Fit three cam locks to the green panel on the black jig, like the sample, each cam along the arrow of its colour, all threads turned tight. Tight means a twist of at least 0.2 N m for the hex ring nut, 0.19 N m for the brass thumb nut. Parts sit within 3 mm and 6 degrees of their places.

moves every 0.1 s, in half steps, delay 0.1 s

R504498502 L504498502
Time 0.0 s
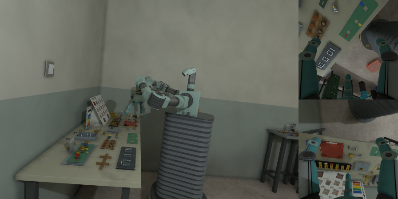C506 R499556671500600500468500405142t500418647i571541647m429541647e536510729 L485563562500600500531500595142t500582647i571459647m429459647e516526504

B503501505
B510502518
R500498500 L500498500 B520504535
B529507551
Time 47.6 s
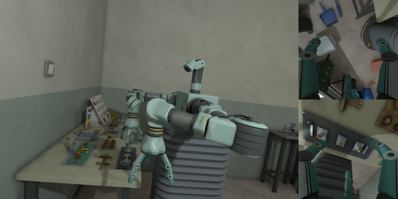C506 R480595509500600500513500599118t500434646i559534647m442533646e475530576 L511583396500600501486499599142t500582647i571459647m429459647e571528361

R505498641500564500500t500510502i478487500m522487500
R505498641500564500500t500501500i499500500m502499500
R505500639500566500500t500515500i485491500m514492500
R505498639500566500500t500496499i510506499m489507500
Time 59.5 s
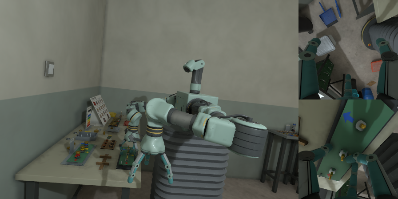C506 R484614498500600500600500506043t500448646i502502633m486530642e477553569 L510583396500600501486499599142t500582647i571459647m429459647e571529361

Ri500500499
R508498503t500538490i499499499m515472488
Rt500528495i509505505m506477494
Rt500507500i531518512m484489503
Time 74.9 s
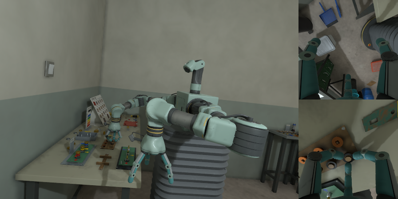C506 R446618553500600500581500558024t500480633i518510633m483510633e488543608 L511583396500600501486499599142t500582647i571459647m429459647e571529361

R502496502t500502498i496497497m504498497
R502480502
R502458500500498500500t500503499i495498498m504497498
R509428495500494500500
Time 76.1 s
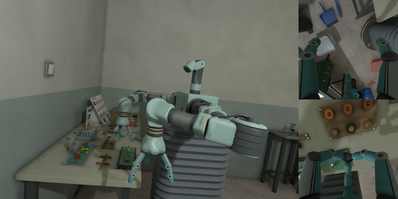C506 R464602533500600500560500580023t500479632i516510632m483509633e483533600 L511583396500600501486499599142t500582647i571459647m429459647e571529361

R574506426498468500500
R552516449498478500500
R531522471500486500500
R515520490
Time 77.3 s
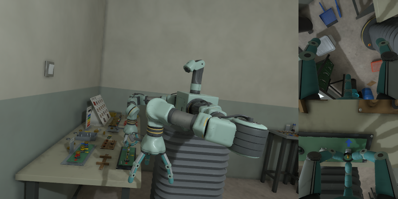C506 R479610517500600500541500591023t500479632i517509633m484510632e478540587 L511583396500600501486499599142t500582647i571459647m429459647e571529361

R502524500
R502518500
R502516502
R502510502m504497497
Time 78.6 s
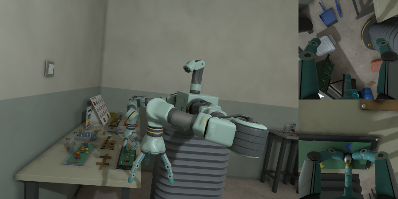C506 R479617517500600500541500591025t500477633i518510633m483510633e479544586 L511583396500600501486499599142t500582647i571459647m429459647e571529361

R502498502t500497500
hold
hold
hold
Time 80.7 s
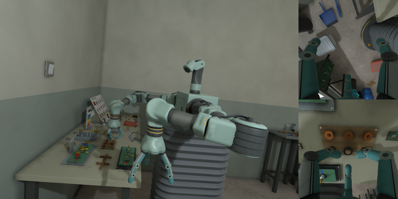C506 R446609540500600500541500591038t500473633i523513633m477513633e482534599 L511583396500600501486499599142t500582647i571459647m429459647e571529361

hold
R502518502
R502538502
R504548502
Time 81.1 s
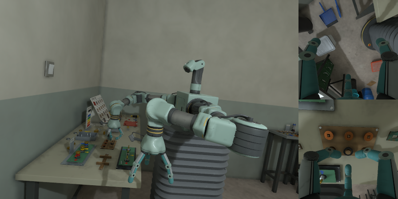C506 R447611540500600500541500591038t500473633i523513633m477513633e482535599 L511583396500600501486499599142t500582647i571459647m429459647e571529361

R502540500
R502524500
hold
hold
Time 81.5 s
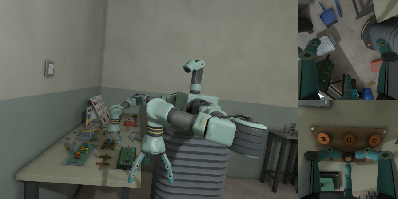C506 R447618540500600500541500591038t500473633i523513633m477513633e482540598 L511583396500600501486499599142t500582647i571459647m429459647e571529361

hold
Rt500506500i496498500m504498500
Rt500507500
Ri496498500m504498500
Rt500503500i496497500m504497500
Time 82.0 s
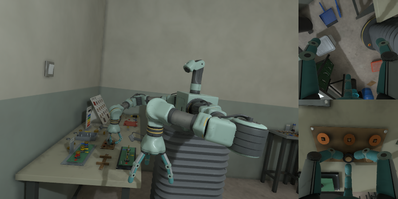C506 R447618540500600500541500591030t500479633i520512633m480512633e482540598 L511583396500600501486499599142t500582647i571459647m429459647e571529361

Rt500502500i496497500m504497500
Rt500502500i496497500m504497500
Rt500499499i498499499m502500499
Rt500501498i496498497m504498497
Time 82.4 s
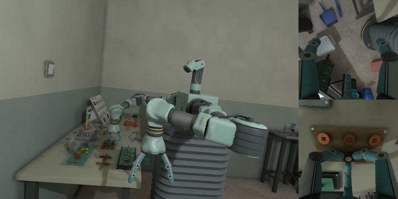C506 R447618540500600500541500591024t500480633i518510633m482510633e482540598 L511583396500600501486499599142t500582647i571459647m429459647e571529361

R502496502t500502498i495498497m504498497
R502478502t500504499m504498498
R504454500498498500500
R509422493498490500500
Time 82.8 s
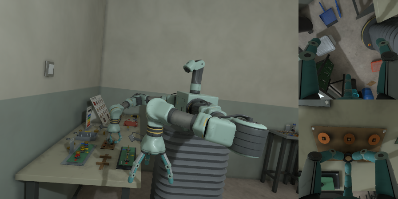C506 R447616540500600500541500591023t500480632i517510632m483509632e482539598 L511583396500600500486500599142t500582647i571459647m429459647e571529361

R520408478500478500500t500503498i496497498
R546424449500462500500m504497498
R573456417500448500500
R590484397500440500500e477500435
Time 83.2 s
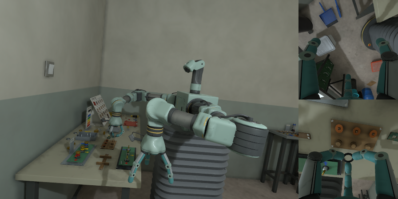C506 R451603534500600500527500596023t500480633i517510632m483510632e482530598 L511583396500600500486500599142t500582647i571459647m429459647e571529361

R594494390500438500500e473504419
R595498388500440500500
R594500392500440500500
R587502401500444500500
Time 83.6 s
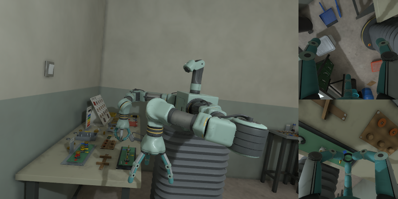C506 R467602514500600500489500599023t500480633i517510633m483509633e477530585 L511583396500600501486499599142t500582647i571459647m429459647e571529361

R576506414500452500500
R553516439498466498500i497496497
R532524465498478498500
R513520489
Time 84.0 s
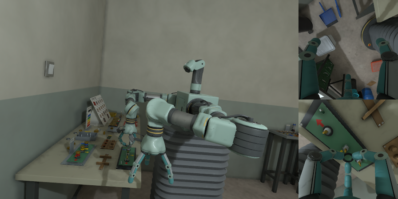C506 R479604499500600500462500593023t500480633i517509632m483509633e474530569 L511583396500600501486499599142t500582647i571459647m429459647e571529361

hold
hold
hold
hold
R502514502
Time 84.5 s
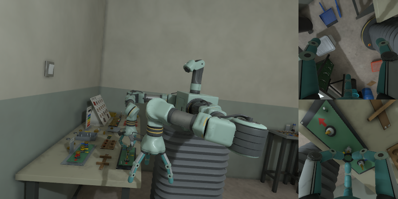C506 R480606498501600500460500592023t500480633i517509632m483509633e474532567 L511583396500600500486500599142t500582647i571459647m429459647e571529361

R502528502
R502540504
R502536502
R502530502
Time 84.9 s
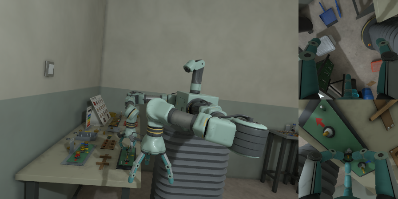C506 R480610498501600500460500592023t500480633i517509632m483509633e474535567 L511583396500600501486499599142t500582647i571459647m429459647e571529361

R502524500
R502520502
R502516502
R502510502
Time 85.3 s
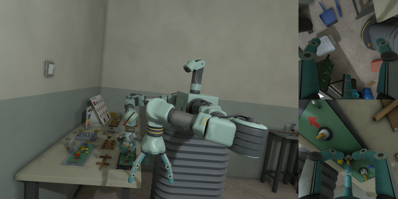C506 R480615498501600500460500592023t500480633i517509632m483509633e474538566 L511583396500600501486499599142t500582647i571459647m429459647e571529361

R502504502
hold
Ri497498498m504496497
hold
Rt500503498i497499499m503497498
Rt500501500i499500500m501499500
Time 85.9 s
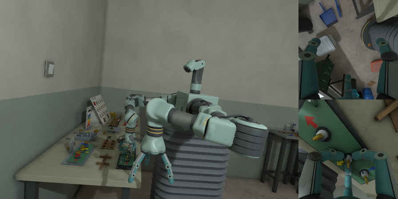C506 R480617498501600500460500592023t500480633i517509632m483509633e474539566 L511583396500600501486499599142t500582647i571459647m429459647e571529361

Rt500499500i501500500m499501500
Rt500498500i502501500m498501500
Rt500496500i504502500m497502500
Rt500495500i505503500m495503500
Ri504503500m496503500
hold
Rt500499500i501502500
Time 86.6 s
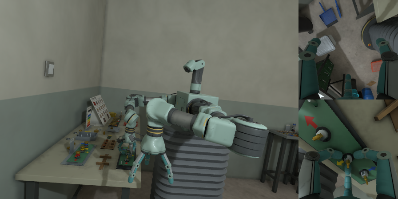C506 R480617498501600500460500592034t500475632i522511632m478512632e474539566 L511583396500600501486499599142t500582647i571459647m429459647e571529361

hold
R502496502
R502482502
R502464502
R502442502
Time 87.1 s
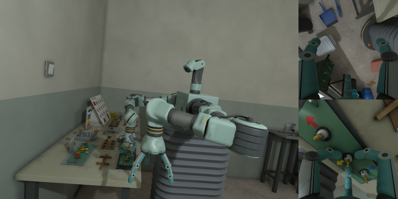C506 R480616498501600500460500592036t500474632i523513632m477513632e474539567 L511583396500600501486499599142t500582647i571459647m429459647e571529361

R502430502
R502436502
R502448500
R502472502
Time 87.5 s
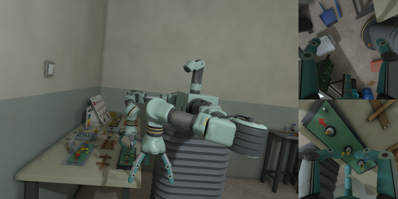C506 R480605498500600500460500592036t500474632i523513632m477513632e474531567 L511583396500600501486499599142t500582647i571459647m429459647e571529361

R502486502
hold
hold
B500497501
B500490504
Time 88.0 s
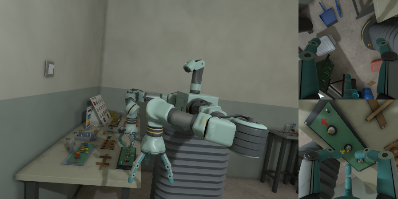C506 R480603499501600500460500592036t500474632i523513632m477513632e474529567 L511583396500600501486499599142t500582647i571459647m429459647e571529361

B500479509
B500467514
B500456518
B501447522
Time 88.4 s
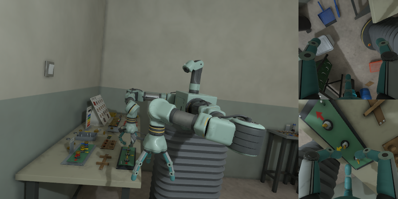C506 R480603505501600500457500590036t500474632i523513632m477513632e472529573 L513584403500600501483499599142t500582647i571459647m429459647e573529368

B501440526
B501434528
B501431530
B502428531
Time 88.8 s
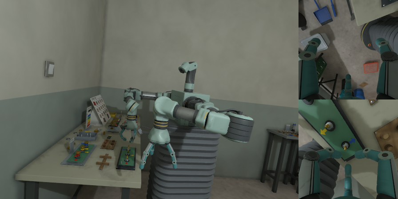C506 R478603523501600500451500587036t500474632i523513632m477513632e466529589 L518583424500600501476499597142t500582647i571459647m429459647e581529391

B502428531
B501429530
B501434528
B501439526
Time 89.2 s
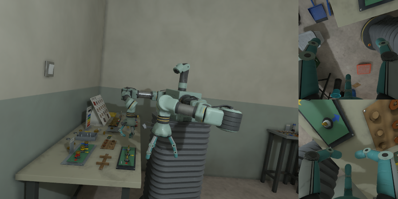C506 R474603543501600500443501583036t500474632i523513632m477513632e456529607 L523583448500600500468500595142t500582647i571459647m429459647e588529420

B501447523
B501455519
B500466514
B500476510
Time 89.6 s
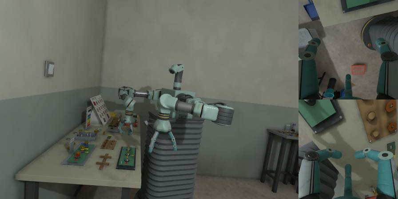C506 R470603557501600500439501579036t500474632i523513632m477513632e448529620 L525583466500600500462500592142t500582647i571459647m429459647e592529444

B500488505
hold
hold
hold
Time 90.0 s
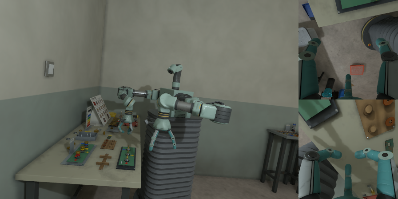C506 R469603560501600500438501578036t500474632i523513632m477513632e445529625 L525583469500600500461500592142t500582647i571459647m429459647e593529450

hold
hold
hold
hold
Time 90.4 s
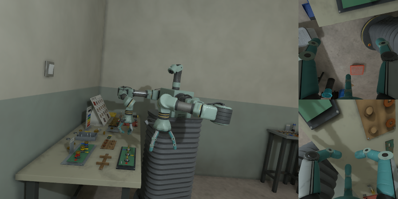C506 R469603560501600500438500578036t500474632i523513632m477513632e445529625 L525583469500600500461500592142t500582647i571459647m429459647e593529450

hold
hold
hold
hold
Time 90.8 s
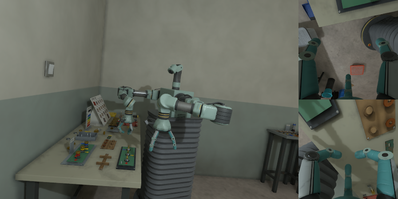C506 R469603560501600500438500578036t500474632i523513632m477513632e445529625 L525583469500600501461499592142t500582647i571459647m429459647e593529450

R500488514500504500500
R497478528500510500500
R492476559500522500500
R488484591500532500500
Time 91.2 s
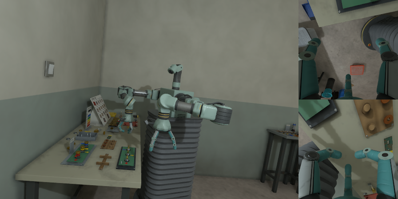C506 R469600562501600500440500580036t500474632i523513632m477513632e445528626 L525583469500600501461499592142t500582647i571459647m429459647e593529450

R485494623500544500500
R483498637500550500500
R482498645500554500500
R480498645502554500500
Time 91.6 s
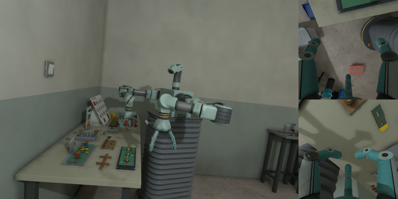C506 R466599583501600499464501593036t500474632i523513632m477513632e444528646 L525583469500600501461499592142t500582647i571459647m429459647e593529450

R480498645502554500500
R480498645502554500500
R482498645500554500500
R482498645500554500500
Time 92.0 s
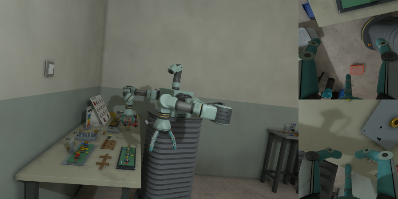C506 R462599609500600500497500600036t500474632i523513632m477513632e449529674 L525583469500600501461499592142t500582647i571459647m429459647e593529450

R480498645502554500500
R480498645502554500500
R480498645502554500500
R484498645500554500500
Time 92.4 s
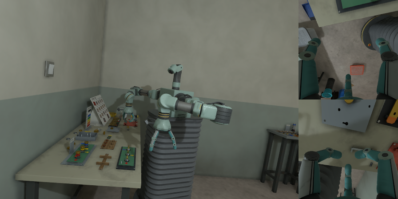C506 R459599634500600500530500595036t500474632i523513632m477513632e465530701 L525583469500600500461499592142t500582647i571459647m429459647e593529450

R488498646502554500500
R492498644502554500500
R496498644502554500500
R501498643500554500500
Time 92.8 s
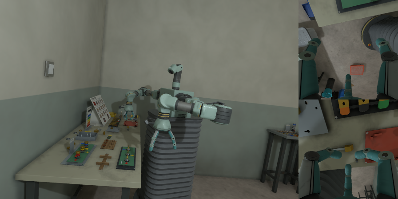C506 R457599660501600500560500580036t500474632i523513632m477513632e488530720 L525583469500600500461500592142t500582647i571459647m429459647e593529450

R509498644502554500500
R513498644502554500500e616506539
R518498645502554500500e613508532
R521498643500554502500e600510521
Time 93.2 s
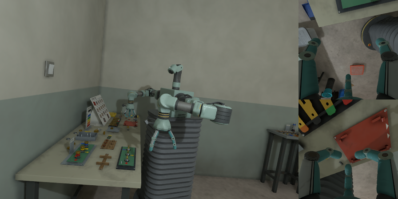C506 R459599686501600500583500556036t500474632i523513632m477513632e510531729 L525583469500600500461500592142t500582647i571459647m429459647e593529450

R523498643502554500500e591506516
R521498641502554500500
R521498643502554500500
R521498643502554500500
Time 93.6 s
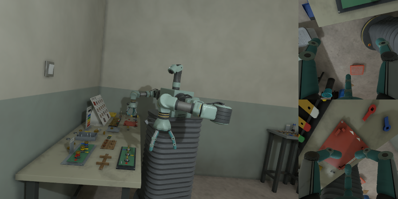C506 R463599711500600500597500526036t500474632i523513632m477513632e528532733 L525583469500600500461500592142t500582647i571459647m429459647e592529450

R523498643502554500500e544504501
R523498641502554500500e526506501
R523498641502554500500e516508500
R521500643502554500500e500504500
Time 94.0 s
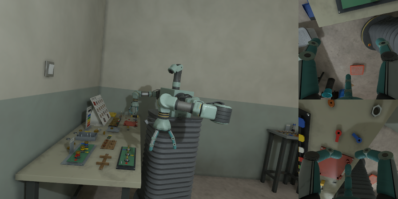C506 R467599737500600500600500492036t500474632i523513632m477513632e536532733 L525583469500600500461500592142t500582647i571459647m429459647e592528450

R521500641502554500500e490504499
R520508635502552500500e474504499
R517530604502544500500e470514499
R510552572502532500500
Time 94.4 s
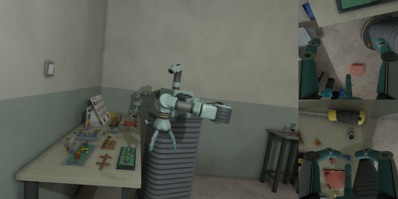C506 R471601762500600499592499460036t500474632i523513632m477513632e535533733 L525583469500600500461500592142t500582647i571459647m429459647e592528450

R506556535502520500500
R503542512
R502522500
hold
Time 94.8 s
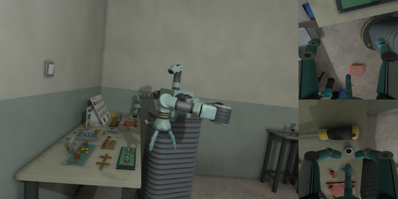C506 R471610768501600500586499449036t500474632i523513632m477513632e530536733 L525583469500600500461500592142t500582647i571459647m429459647e592529450

R502498498500500502500
hold
hold
hold
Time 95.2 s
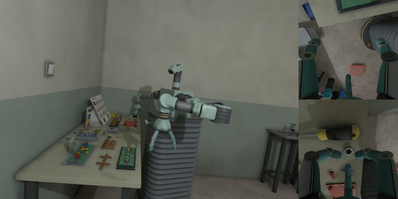C506 R472610768500600500586500449036t500474632i523513632m477513632e530537733 L525583469500600500461500592142t500582647i571459647m429459647e592529450

hold
R502496498
R502496496
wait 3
R504512498
R504528498
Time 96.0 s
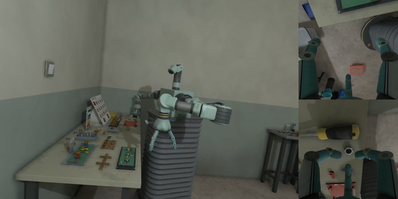C506 R472610768500600500586500449036t500474632i523513632m477513632e531537733 L525583469500600500461500592142t500582647i571459647m429459647e592529450

R504544498
R502546498
R502540498
R502528500
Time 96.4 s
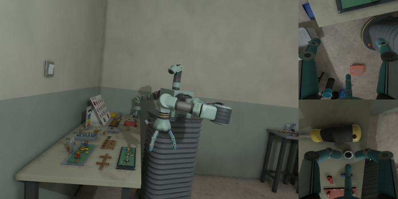C506 R472617768500600500586500449036t500474632i523513632m477513632e530539732 L525583469500600500461500592142t500582647i571459647m429459647e592529450

R502514500
hold
R502500498
hold
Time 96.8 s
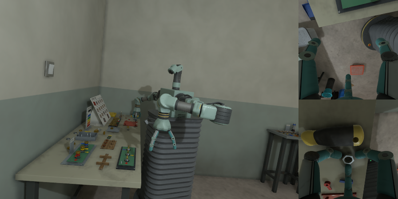C506 R472621768500600500586500449035t500474632i523513632m478513632e529540732 L525583469500600500461500592142t500582647i571459647m429459647e592529450

Ri500500501
Rt500504501i497498501m503498501
Rt500505501i496498501m504498501
hold
Rt500503500i496498500m504498500
Rt500503500i495498500m504497500
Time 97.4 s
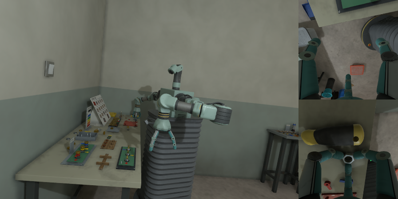C506 R472621767500600500586500449027t500479633i519511633m481511633e529540732 L525583469500600500461500592142t500582647i571459647m429459647e592529450

Rt500503500i496498500m504497500
Rt500503500i498499500m502499500
Rt500500499i498499499m502499499
Rt500502497i495497496m505497496
Rt500504497i493496495m507496495
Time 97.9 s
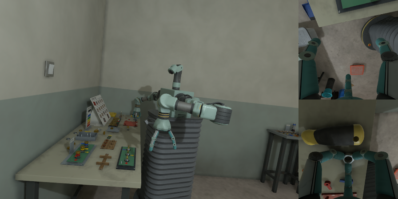C506 R472621767500600500586500449022t500481633i517510633m483509633e529540732 L525583469500600500461500592142t500582647i571459647m429459647e592529450

R502496500e500506500
R502480500i494497497m506497497e508500499
R502458500500498500500e510490501
R502424500500494500500e518472502
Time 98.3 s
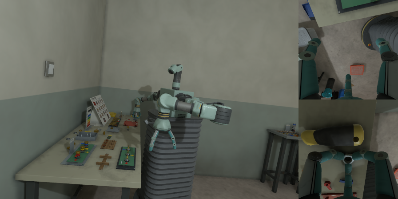C506 R472620768500600500586500449021t500481632i516509631m484509631e529541732 L525583469500600500461500592142t500582647i571459647m429459647e592529450

R503398492500486500500e519460506
R500398460500458500500e532456505
R495418421500428500500e536460504
R490450384500402500500e534472502
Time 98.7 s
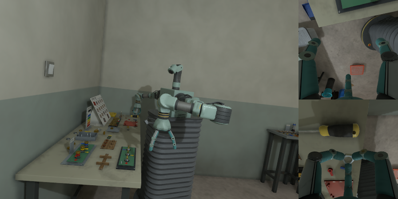C506 R472606766500600500590500457021t500481632i516509632m484509632e533535733 L525583469500600500461500592142t500582647i571459647m429459647e592529450

R488476366500390500500e526478501
R487492356500386498500e514488500
R488498354498386500500
R488498354498386500500
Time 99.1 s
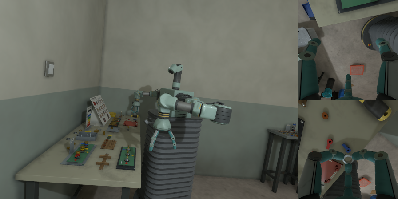C506 R469600744500600501598500520021t500481632i516509632m484509632e538531733 L525583469500600500461500592142t500582647i571459647m429459647e592529450

R489498356498386500500e472486499
R487498356498386500500e458492499
R487496356498388500500e444496496
R488496354498388500500e430496494
